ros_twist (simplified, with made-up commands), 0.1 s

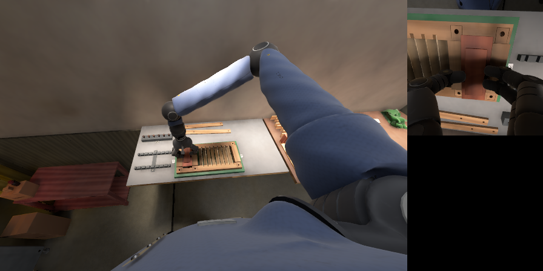R 604 -38 77, -2 -8 -100, 18 98 -8, 33, tips 0 -29 159, 15 26 160, -15 26 160. Base. Head -15 50. Camera 132 -25 837, 61 -16 -77, -26 -97 0

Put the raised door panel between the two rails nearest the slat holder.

twist: {linear: {x: 0.003, y: 0.008, z: -0.023}, angular: {x: -0.08, y: 0.03, z: -0.01}}
gripper: {position: 0.018}
thumb: {thumb_x: 0.000, thumb_y: 0.000, thumb_z: 0.000}
index: {index_x: 0.000, index_y: 0.000, index_z: 0.000}
middle: {middle_x: 0.000, middle_y: 0.000, middle_z: 0.000}
cmd_vel: {linear: {x: 0.000, y: 0.000}, angular: {z: 0.00}}
head: {pan: 0.00, tilt: 0.00}
